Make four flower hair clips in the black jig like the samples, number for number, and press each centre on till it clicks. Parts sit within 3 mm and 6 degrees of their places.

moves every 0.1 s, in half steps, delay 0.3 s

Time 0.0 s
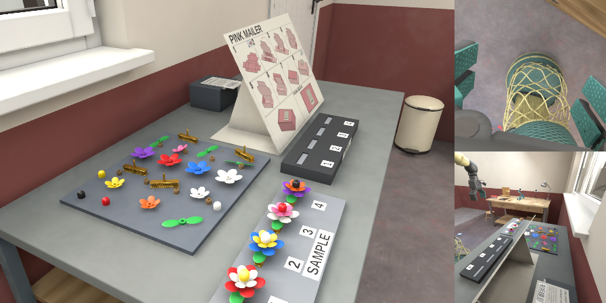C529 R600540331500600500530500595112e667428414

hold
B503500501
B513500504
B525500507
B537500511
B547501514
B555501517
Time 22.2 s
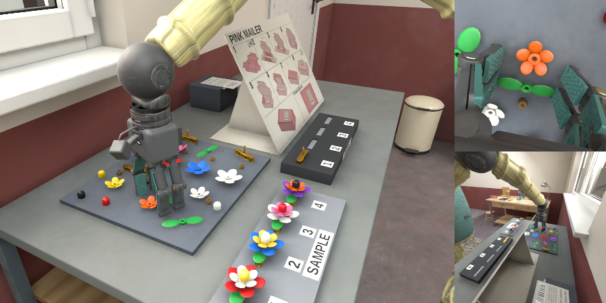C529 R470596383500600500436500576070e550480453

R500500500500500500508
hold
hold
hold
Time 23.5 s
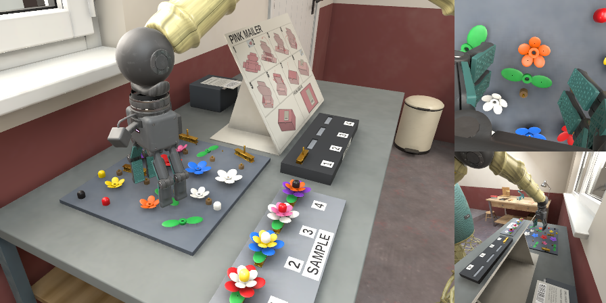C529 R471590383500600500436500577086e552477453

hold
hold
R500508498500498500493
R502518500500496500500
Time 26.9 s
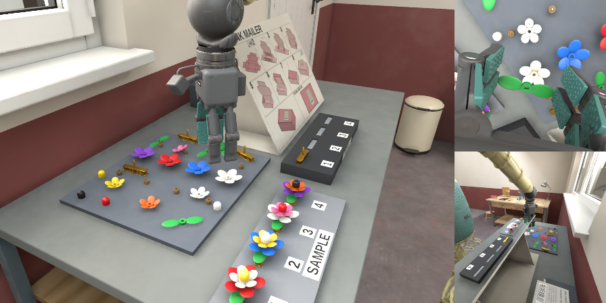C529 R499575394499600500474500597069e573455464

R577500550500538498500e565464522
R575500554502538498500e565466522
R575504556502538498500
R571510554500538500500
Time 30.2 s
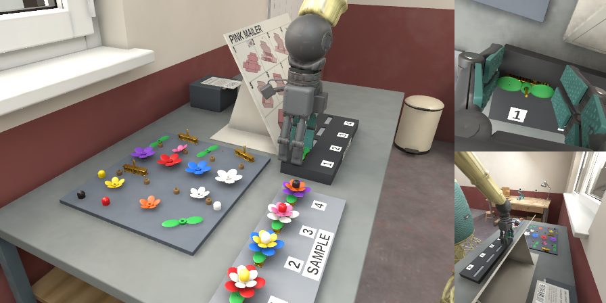C529 R540590419500600500547500588069e597437466

R500498500
R500484500
R500468500
R498450498
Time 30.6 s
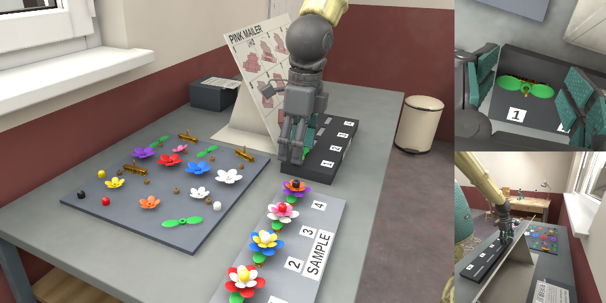C529 R540590419500600500547500588078e597437466

R490440495500500500485e539490522
R472446490500496500500
R451460483500492500500
R423478478500490500500
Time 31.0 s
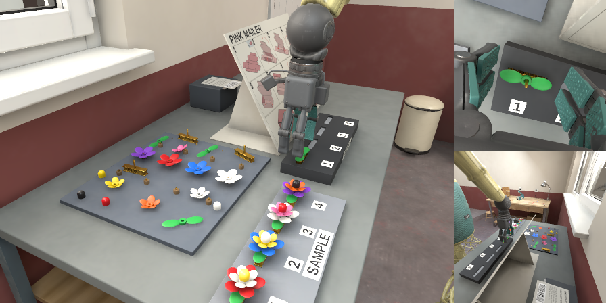C529 R540584419500600500547500588078e602435468

R403492475500490500500e438532491
R395500482500488500500e430540494
R394502492500488500500e432542494
R394500500500488500500e436542494
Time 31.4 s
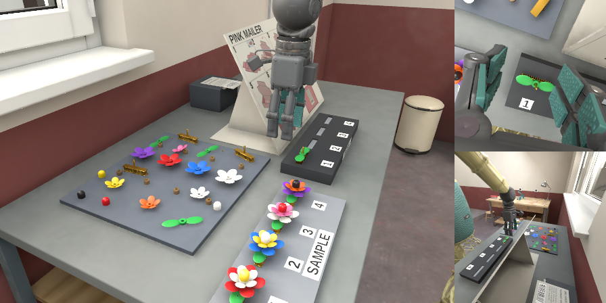C529 R529574416500600500542500591063e601436470

R394500502500488502500e440544495
R392500506500490502500e442546493
R391502510500490502500e442548491
R393508510500488502500e441552489
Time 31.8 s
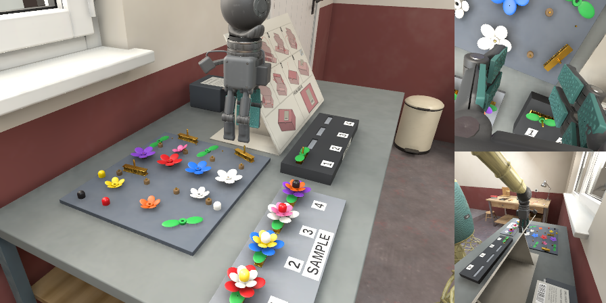C529 R507574413501600500534500594063e587445468

R399518508500488502500e441554487
R415532507500488502500e445554487
R438544507500488502500e453550489
R464544504502492502500e468538494
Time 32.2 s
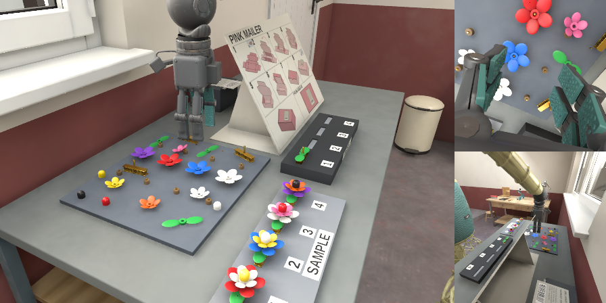C529 R484575414501600500526500597063e574456466

R486536501502494502500e482522497
R498520500
hold
hold
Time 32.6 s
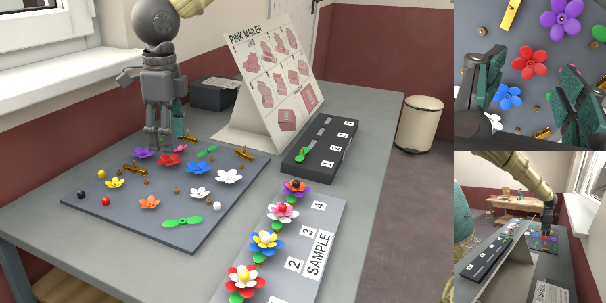C529 R470583416501600500519500598063e563467464

hold
R500506500500500500494
R500512502
R500522502
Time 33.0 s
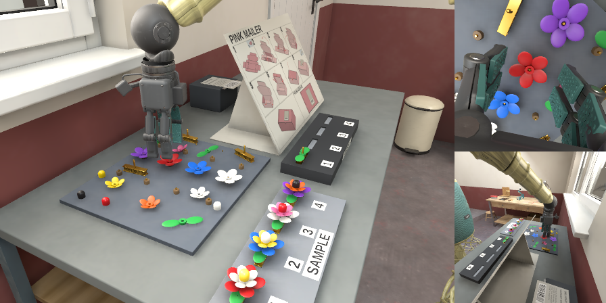C529 R469586416500600500517500599063e562468464

R500528500
R500528498
R500522500
R500512500
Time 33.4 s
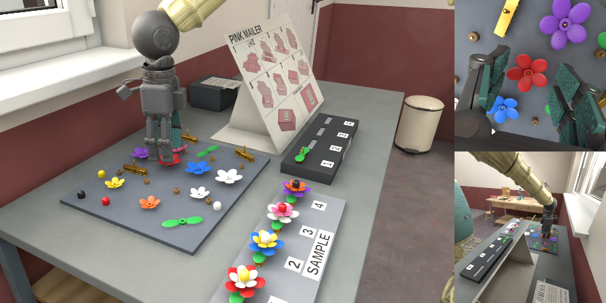C529 R469589416500600500517500599057e561469463

hold
hold
R500498500500500502494
hold
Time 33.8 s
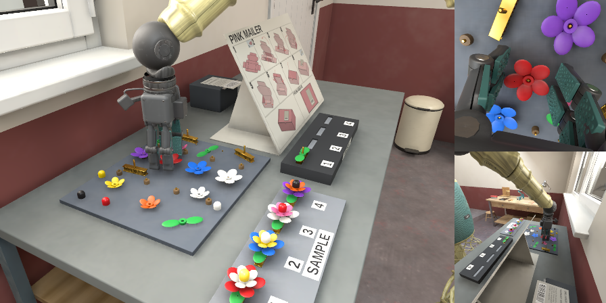C529 R469593416500600500517500599057e560471463

hold
hold
hold
hold
R500486500
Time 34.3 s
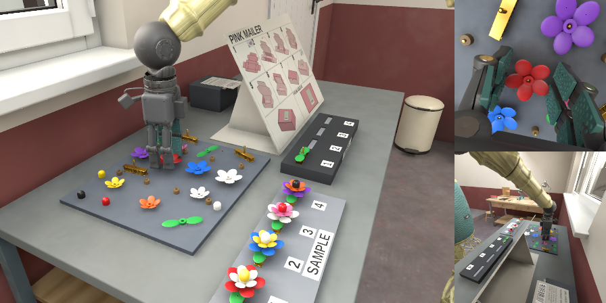C529 R469593416500600500517500599052e560471463

R500470498
R502450498e516482507
R504436498e522478509
R514438499
R530448496
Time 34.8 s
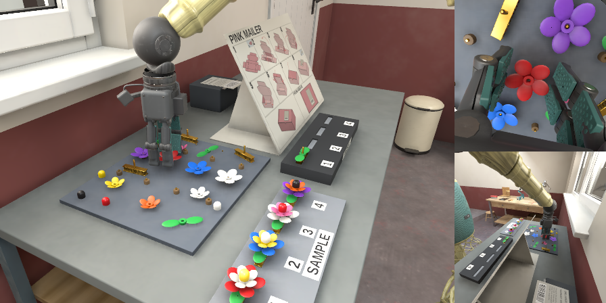C529 R469590416499600500517500599052e561469463

R557464489
R581476484e547456517
R597488485e553456521
R603494488e553458519
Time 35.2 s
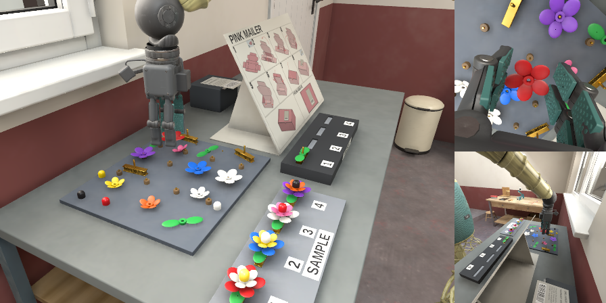C529 R472578416499600500517500599052e567463465

R605500490500500498500e555460517
R604500496e555462517
R604500504e559464521
R604500510e561468523
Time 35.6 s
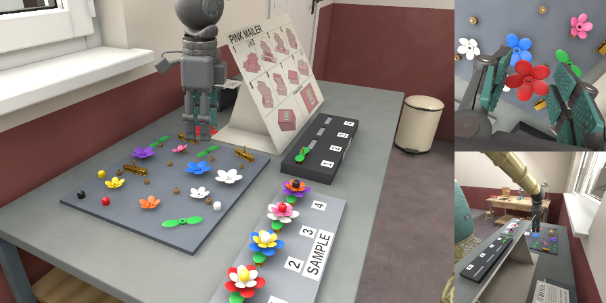C529 R492575413499600500517500599052e578453469

R603502516e563472528
R601504518500502498500e561474527
R591512517e551480523
R575522514
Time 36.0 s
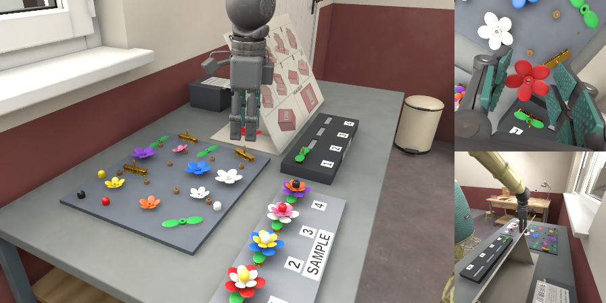C529 R514575414499600500517500599052e591445473

R547528511
R522526505
R508518500
hold
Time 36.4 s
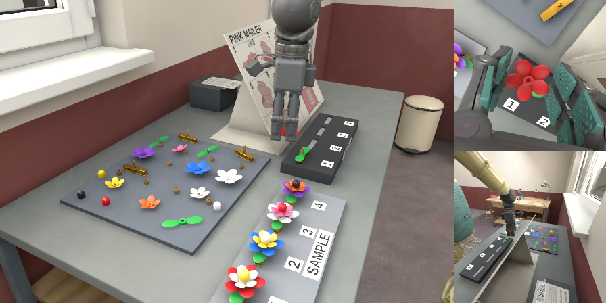C529 R533577418499600500518500598052e602440477

hold
hold
hold
R504502498
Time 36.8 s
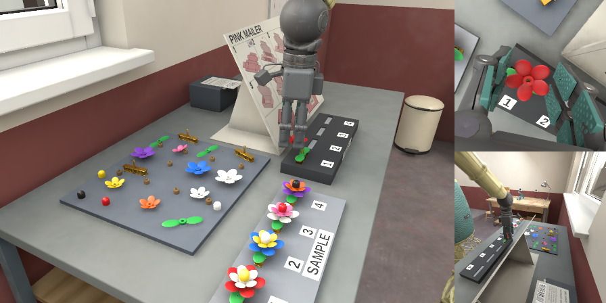C529 R536581418500600500518500598052e602440477

R512502497
R518504495
R520506493
R518508495500498500500
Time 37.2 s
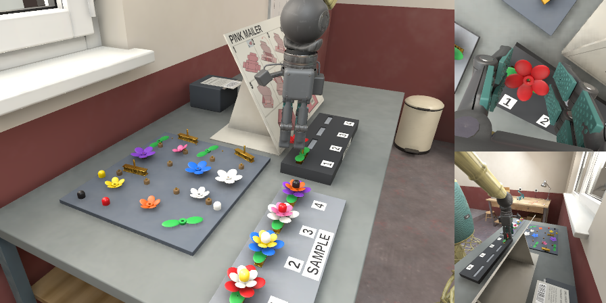C529 R537581418500600500518500598052e602440477

R512506497
R506506498e498506504
R502508498
R500510500
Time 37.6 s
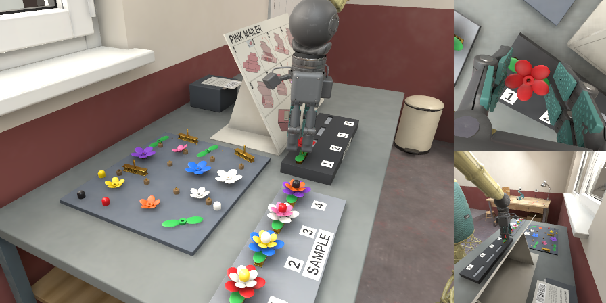C529 R541583417500600500517500598052e602439475

R500510500
R500512500
R500514498
R500514498
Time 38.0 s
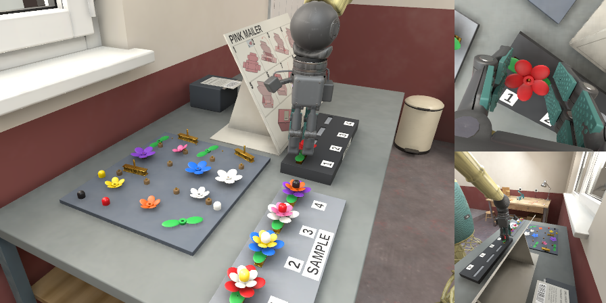C529 R541584417500600500517500598052e601440476

R500510498
R500504500
hold
hold
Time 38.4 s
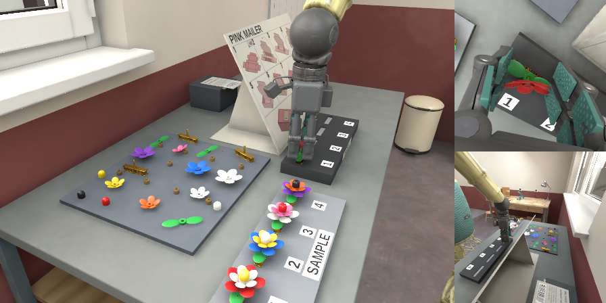C529 R541587417500600500517500599052e599440474

hold
R502498498
R502496498
R502494498
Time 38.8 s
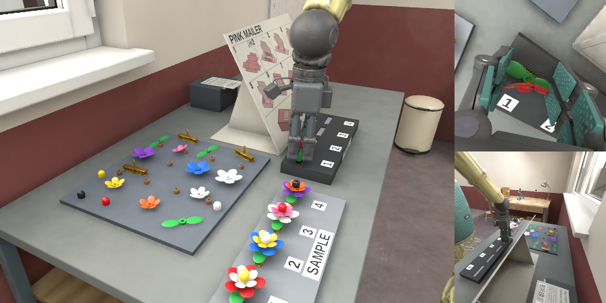C529 R541588417500600500517500598051e599440474

R502492498
R502488500
R500482500
R498476500
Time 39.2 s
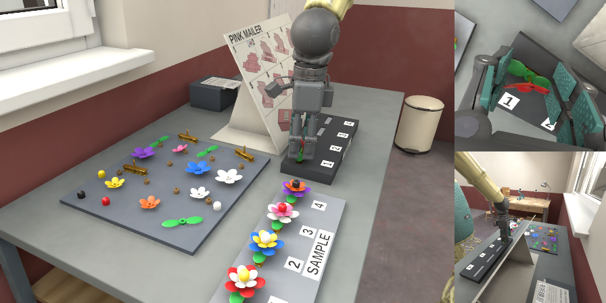C529 R542587417500600500517500599052e599440474

R496472500e517500515
R490474501
R486478503
R490486501
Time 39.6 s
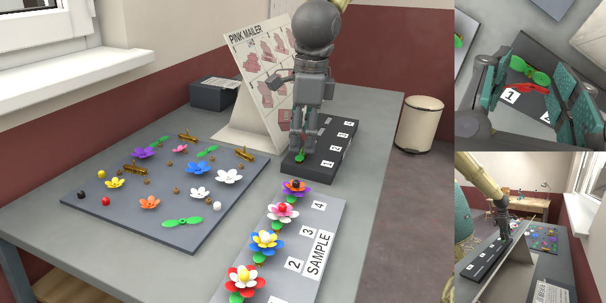C529 R541582417500600500517500599052e602439475

R496494500
hold
hold
hold
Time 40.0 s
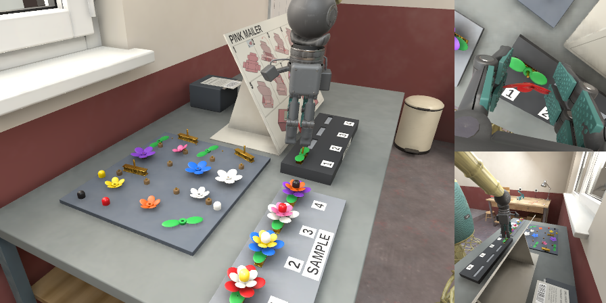C529 R539579417500600500517500599052e605439478

R494486498
R484474495
R461468488
R435472480e468510490
R411482475e447520481
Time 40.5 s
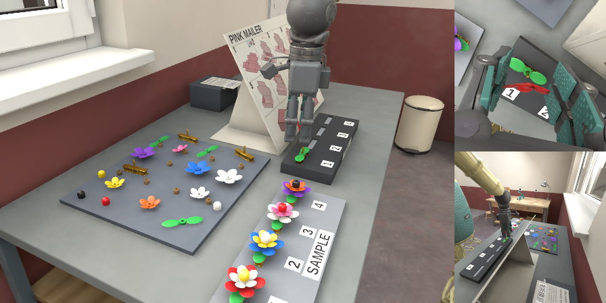C529 R538577417500600500517500599052e605439478

R399492472e433524472
R395498470e430528466
R395500470e430530464
R395500472e432532464
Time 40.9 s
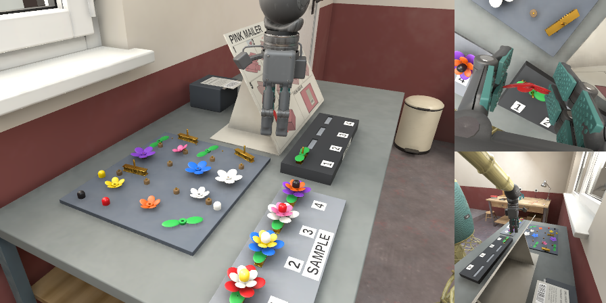C529 R523572413500600500517500599052e599441475

R395500470e432532462
R395502470e434536460
R395504470e434540458
R399516472e434546458
